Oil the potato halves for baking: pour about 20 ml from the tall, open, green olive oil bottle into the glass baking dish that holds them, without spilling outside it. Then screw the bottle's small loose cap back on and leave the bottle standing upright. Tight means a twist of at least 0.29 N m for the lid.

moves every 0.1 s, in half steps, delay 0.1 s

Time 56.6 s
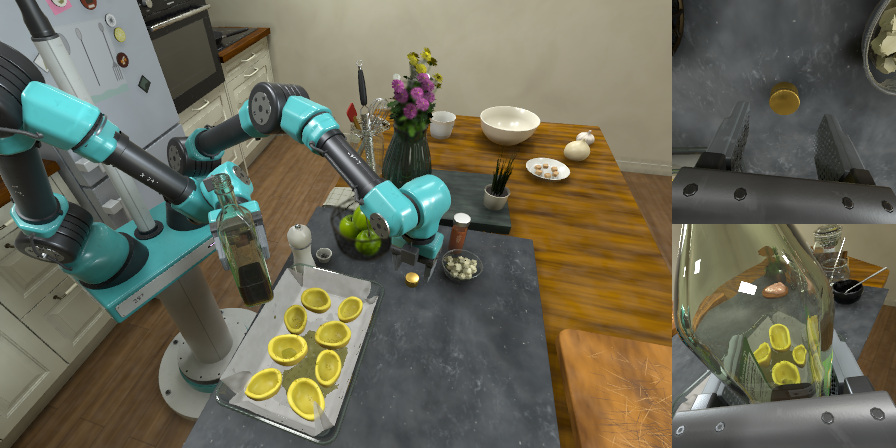C542 R455616357532514406405500467062 L537658385500600500586500448060

hold
hold
hold
hold
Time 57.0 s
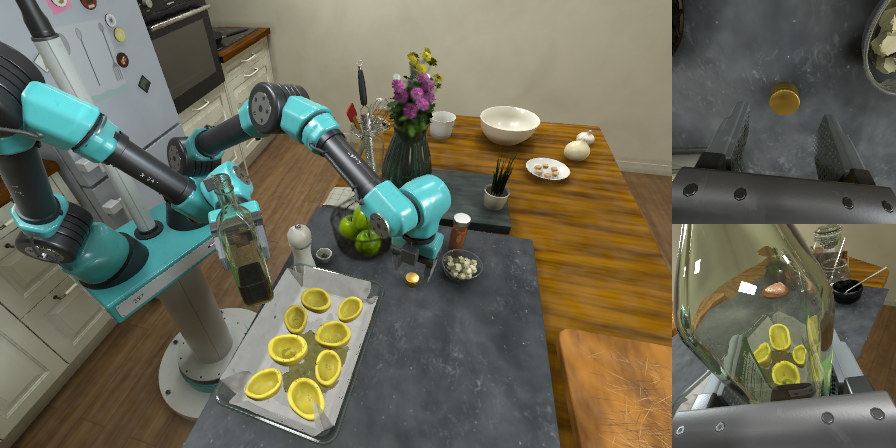C542 R455616357532514406405500467062 L537658385500600500586500448060

hold
hold
hold
hold
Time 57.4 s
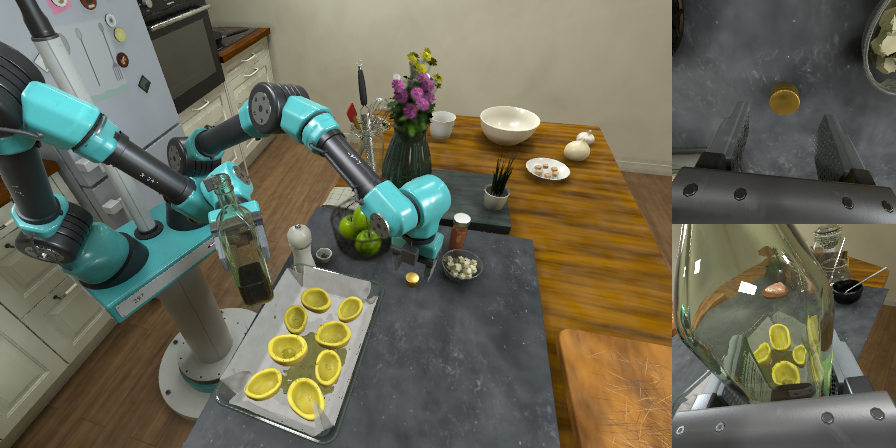C542 R455616357532514406405500467062 L537658385500600500586500448060

hold
hold
hold
hold
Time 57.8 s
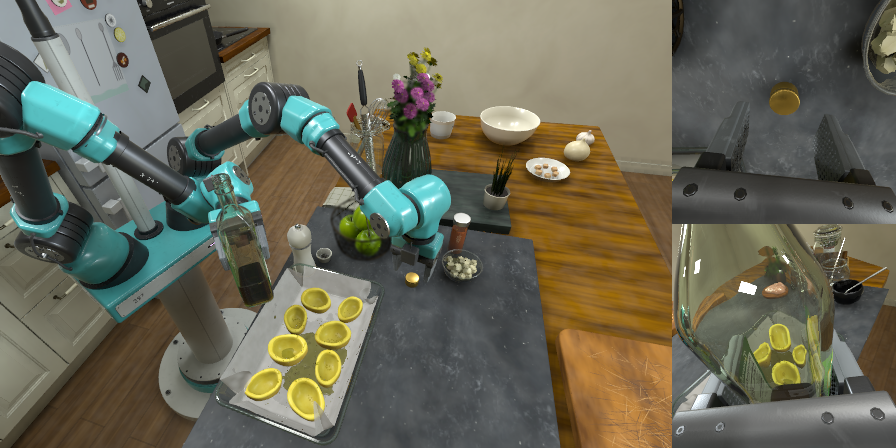C542 R455616357532514406405500467062 L537658385500600500586500448060

hold
hold
hold
hold
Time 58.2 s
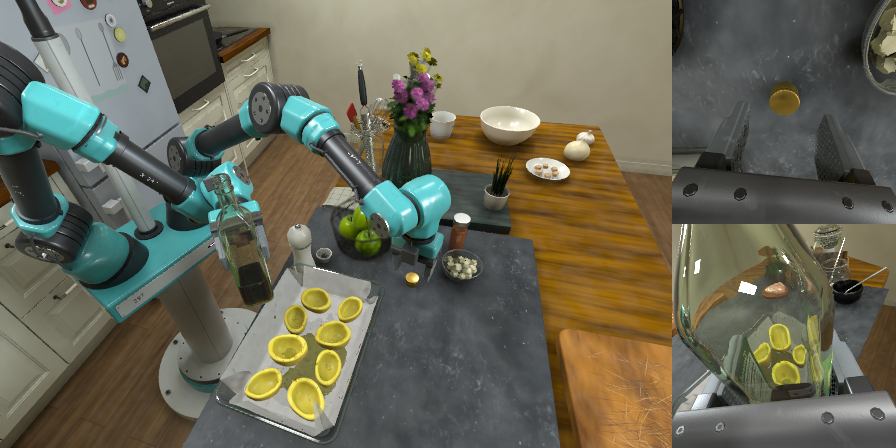C542 R455616357532514406405500467062 L537658385500600500586500448060

hold
hold
hold
hold
